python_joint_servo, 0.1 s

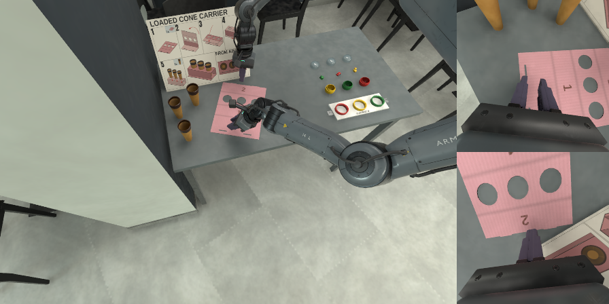R joints 21 56 -54 80 -52 -19 -157, 379 -394 47, 5 13 -99, 94 -35 0, 0. L joints 34 1 -84 60 -8 -40 -119, 468 -142 57, 47 -33 -82, -58 -82 0, 24. Torso joints 686. Base. Camera 560 344 833, -6 -42 -91, -99 17 -1
right.servo_j([0.373, 0.977, -0.950, 1.391, -0.915, -0.323, -2.746])
right.gripper.move(0.000)
left.servo_j([0.598, 0.012, -1.460, 1.045, -0.146, -0.699, -2.080])
left.gripper.move(0.024)
torso.move(0.686)
base.move(0.000, 0.000, 0.000)

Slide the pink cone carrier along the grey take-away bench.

right.servo_j([0.373, 0.977, -0.950, 1.392, -0.915, -0.324, -2.746])
left.servo_j([0.596, 0.000, -1.466, 1.019, -0.138, -0.685, -2.082])
